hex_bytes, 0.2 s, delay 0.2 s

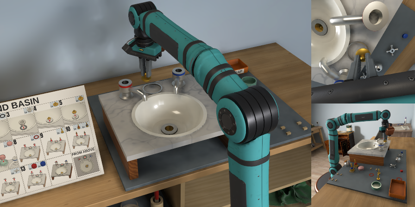R -57 724 1213, 0 100 0, -86 0 51, 13. Camera 924, -2 58 81, 100 3 0

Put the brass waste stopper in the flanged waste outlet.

8EF5F387E8107FF9C2FFB
